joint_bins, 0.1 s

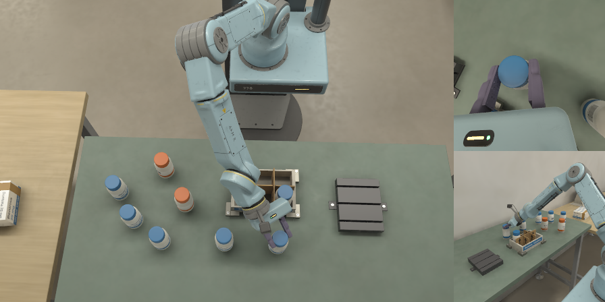R joints 33 50 39 100 107 13 20, 720 23 96, 69 46 -56, 55 -83 0, 39. Torso joints 510. Camera 941 -65 1194, -39 -3 -92, -4 100 -2

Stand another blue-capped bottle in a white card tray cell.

129 128 130 128 126 126 131 105 128
